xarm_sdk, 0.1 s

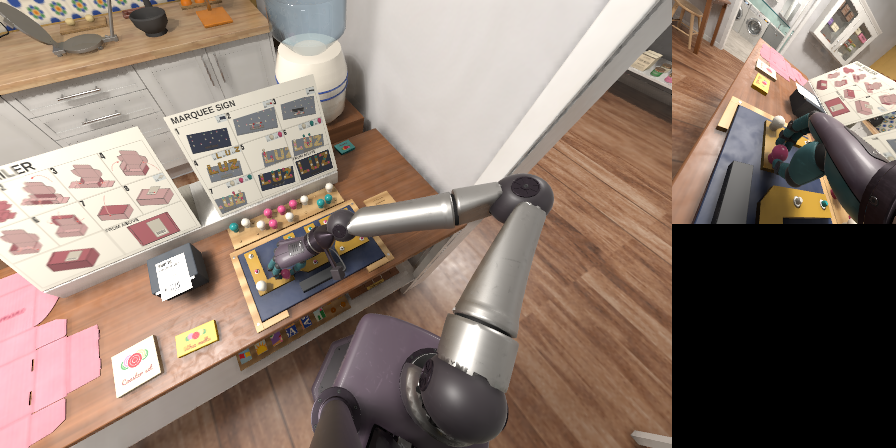R 157 415 53, -18 21 -96, -62 74 28, 18, tips 15 31 123, 24 64 125, 7 63 125, -10 42 56, -22 42 51. Base. Camera 3 182 720, 46 23 -86, 44 -90 0
arm.set_servo_cartesian([156.9, 415.0, 53.0, 164.0, 0.1, -139.9])
arm.set_gripper_position(157)
arm.move_thumb(15.4, 30.6, 123.1)
arm.move_index(24.2, 63.9, 125.1)
arm.move_middle(6.6, 62.8, 124.8)
arm.move_ring(-9.8, 42.0, 56.1)
arm.move_little(-21.8, 42.0, 50.9)
base.move(0.0, 0.0, 0.0)

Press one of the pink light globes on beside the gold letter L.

arm.set_servo_cartesian([156.2, 414.2, 51.6, 164.6, -0.2, -139.8])
arm.set_gripper_position(26)
arm.move_thumb(18.0, 53.5, 115.3)
arm.move_index(21.8, 51.2, 121.1)
arm.move_middle(5.6, 50.2, 120.0)
arm.move_ring(-9.9, 41.5, 56.8)
arm.move_little(-21.1, 41.2, 51.5)
base.move(-0.2, 0.1, 0.0)
